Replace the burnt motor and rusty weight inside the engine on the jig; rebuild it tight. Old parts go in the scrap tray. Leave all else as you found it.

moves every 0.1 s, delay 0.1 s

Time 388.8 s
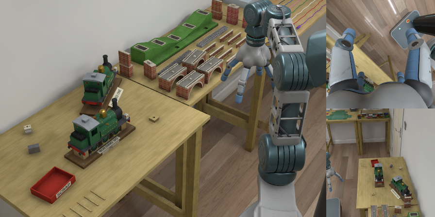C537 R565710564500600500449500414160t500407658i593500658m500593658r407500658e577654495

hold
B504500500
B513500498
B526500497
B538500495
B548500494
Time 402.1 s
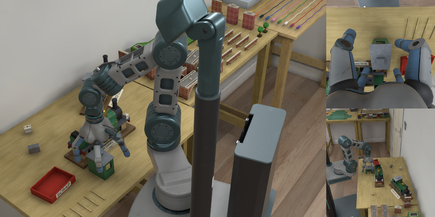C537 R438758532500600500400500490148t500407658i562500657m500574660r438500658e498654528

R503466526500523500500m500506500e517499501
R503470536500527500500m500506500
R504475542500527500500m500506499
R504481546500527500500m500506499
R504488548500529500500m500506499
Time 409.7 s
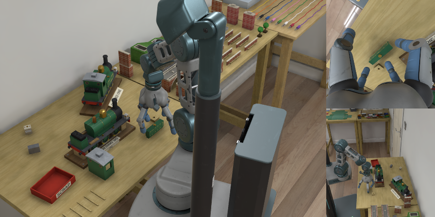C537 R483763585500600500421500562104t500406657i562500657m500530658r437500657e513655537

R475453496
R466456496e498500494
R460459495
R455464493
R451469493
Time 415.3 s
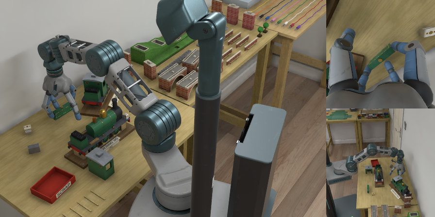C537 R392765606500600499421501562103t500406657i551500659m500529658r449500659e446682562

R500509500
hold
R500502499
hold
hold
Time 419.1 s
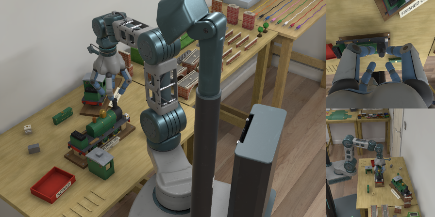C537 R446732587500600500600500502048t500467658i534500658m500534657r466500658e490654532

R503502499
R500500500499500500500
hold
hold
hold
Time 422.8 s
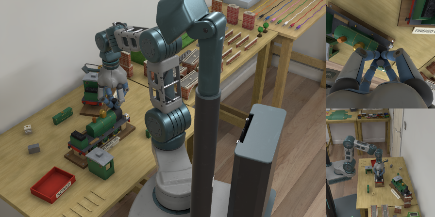C537 R447744587500600500575500566011t500484657i515500657m500515658r484500657e491654536

R500499500500441500500
R501499500500441500500
R500499500500442500500
R500499500499442500500
R500499500499442500500
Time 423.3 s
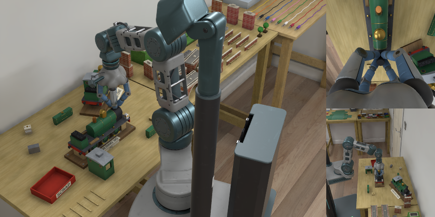C537 R447744587500600501480499598011t500485656i515500657m500515658r484500657e495654538

R500499500500441499500
R500499500501441500500
R500499500500442500500
R500499500500442500500
R500499500500442499500
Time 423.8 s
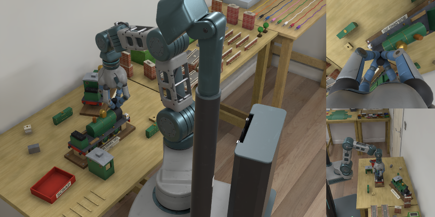C537 R447744587500600500405500532011t500485656i515500657m500515658r484500657e496655539

R500499500500441500500e505503504
R500499500500441500500
R500499500500442500500
R500499500501442500500
R500499500501441500500
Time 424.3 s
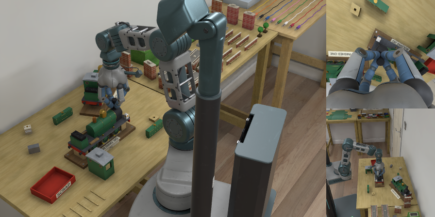C537 R447744587500600500425500434011t500485656i515500657m500515658r484500657e498656541

R500499500500441500500
R500499500500442499500
R500499500501442500500
R500499500501445500500
R500499500500465500500
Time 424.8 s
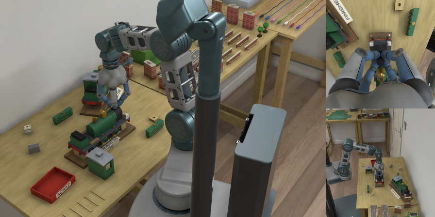C537 R448744587500600500520500402011t500485656i515500657m500515658r484500657e499656542

R500499500500486500500
Rt500511494i479501488m501478487r519501488
Rt500509496i483501491m501482490r516501491
Ri483501491r516501491
Ri483501491
Ri483501491r516501491
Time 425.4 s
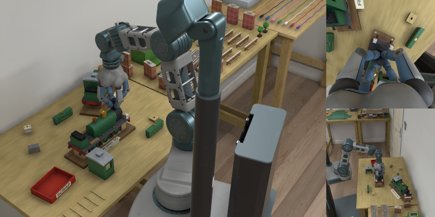C537 R448744587500600500549500413012t500484657i515500658m500515658r484500657e499657542

R500498500
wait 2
R500498500500503500500t500505498i491500496m500490495r508500496
R500498500500508500500t500499500i500500499m500499500r501500500
R500498500500518500500t500498500i502500500m500502500r498500500
R500499499500529500500t500496500i504500500m500504500r496500500
R500499500500542500500t500496499m500504499r496500499
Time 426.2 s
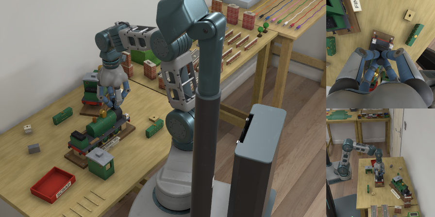C537 R448744587500600500538500407015t500482657i517500658m500517659r482500658e499656541

R500500500500553500500t500498500i504500500m500504500r498500500e501500501
R500500500500558500500t500499500m500503499r499500500
R501500500500559500500
R499500499500558500500t500499500r499500500
R499501499500558500500
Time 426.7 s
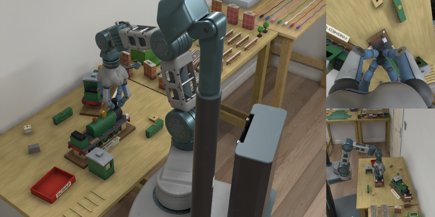C537 R448744587500600500450500413023t500479657i521500658m500522657r479500657e499656541

R500500500500559500500
R500500500500559501500
R500500500500559500500
R500500500500559500500
R500500500500558500500e499500500
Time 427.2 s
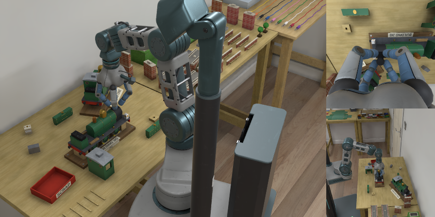C537 R448744587500600500400500500025t500478657i522500658m500522657r478500657e497655540

R500500500500558500500
R501499500500559501500
R499500500500559501500
R499500500500558500500
R501500500499558500500
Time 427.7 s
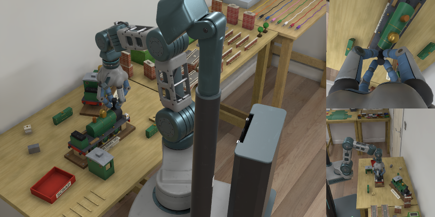C537 R447744587500600501451499587025t500478657i522500658m500522657r478500657e496655539

R500500500500559500500
R500500500500559500500
R500500500500559500500e497500497
R500500500500559500500
R501499500500558500500
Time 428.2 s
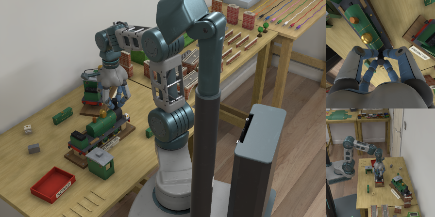C537 R447744587500600500551500586025t500478657i522500658m500522657r478500657e493654537

R500500500500558500500
R500500500500559500500
R500500500501559500500e495499495
R499500499501558500500
R500500499500554500500
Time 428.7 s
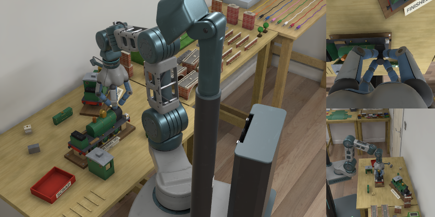C537 R448744587500600500600500498025t500478657i522500658m500522657r478500657e490654534

R500500500500535500500
R500500500500514500500
hold
R500500500500500500500
hold
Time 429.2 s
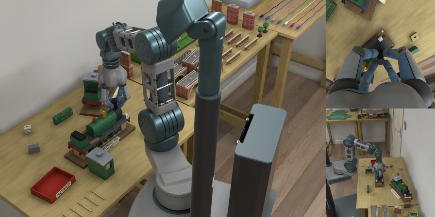C537 R447744587500600500586500448025t500478657i522500658m500522657r478500657e488654532

Rt500504500i494500499m500496500r505500500
R500500500500498500500
R500500500500496500500t500504500i494500499m500496500
R500500500500494500500t500504500i495500500m500496500r505500500
R500499500500489500500t500504500i501500500m500496500r505500500
R500500500500480500500t500499500i501500500m500496500r500500499
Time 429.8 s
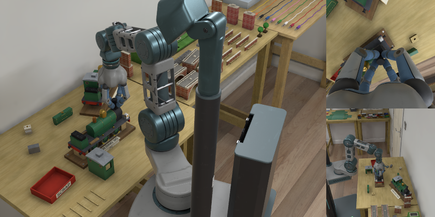C537 R447744587500600500589500454015t500483658i517500658m500517657r483500658e488654532

R500500500500467500500t500502498i494500497m500497498r504500497
R500500500500453500500t500506497i487500495m500492496r510500495
R500500500500445500500t500510495i483500491m500487492r515500492e509501507
R500499500500442500500t500510495m500486492r516500492
R500499500500441500500i484500492
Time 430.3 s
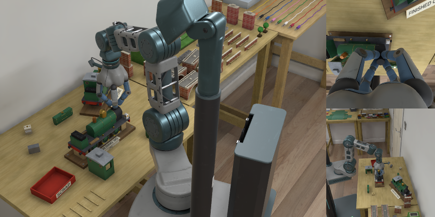C537 R447744587500600500597500526012t500484657i515500657m500516657r484500657e490654534

R500499500500441500500t500509496m500487493
R500499500500441500500
R500499500500441500500
R500499500500441500500
R500499500500441500500e507501506
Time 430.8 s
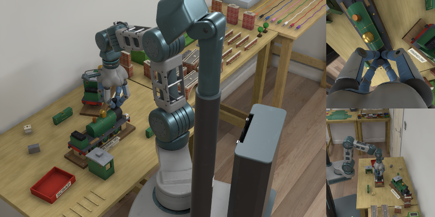C537 R447744587500600500525500597012t500484657i515500657m500516657r484500657e493654537

R500499500500441500500
R501499500500441500500
R500499500500442500500
R500499500500442500500
R500499500500441500500
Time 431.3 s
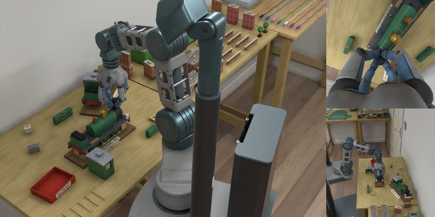C537 R447744587500600500428500570012t500484657i515500658m500516657r484500657e496655539

R500499500501441500500
R500499500501441500500
R500499500500441499500
R500499500500441499500
R500499500500441500500
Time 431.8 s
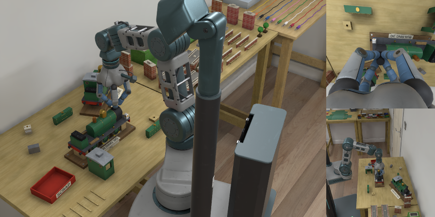C537 R447744587500600500404500471012t500484657i515500658m500516657r484500657e497655540

R500499500500441500500
R500499500500441500500e506503503
R500499500500441500500
R501499500500441501500
R500499500500441500500
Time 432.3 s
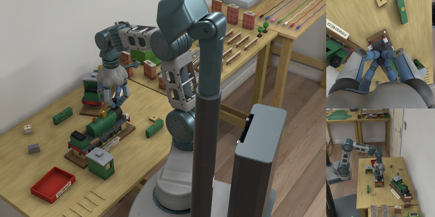C537 R448744587500600500478500402012t500484657i515500657m500516657r484500657e499656542

R500499500500441500500
R500499500500454500500
R500499500500476501500
hold
hold
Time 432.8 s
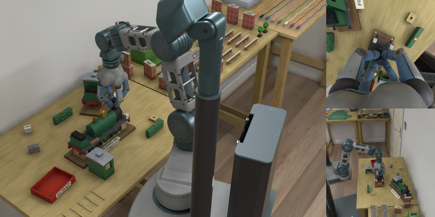C537 R447744587500600500550500413012t500484657i515500658m500516657r484500657e499657542

hold
R500499500500503500500t500504498i492500496m500493497r508500497
R500499500500508500500t500499500i499500500m500499500r499500500
R500499500500518500500t500498500i502500500m500502500r498500500
R500500500500530500500t500496500i504500500m500504500r496500500
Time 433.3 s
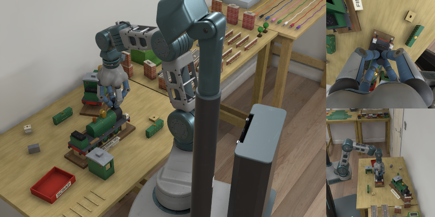C537 R448743587500600500542500409015t500483657i516500658m500517657r483500658e499657542

R500500500500543500500
R500500500500553500500t500498500
R500500499500557500500t500499500i503500500r498500500
R500500499500558500500t500499500m500501500
R500500500500559500500m500501500e499500501
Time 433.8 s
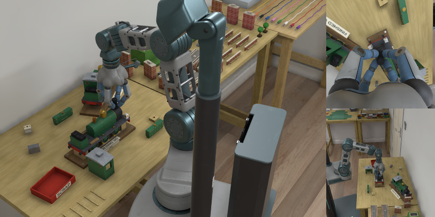C537 R447743587500600500460500408021t500479657i521500658m500520657r479500658e499656541

R500500500499559500500
R501500500499559500500
R500500500500558500500
R499500500500558500500
R500500500500559500500
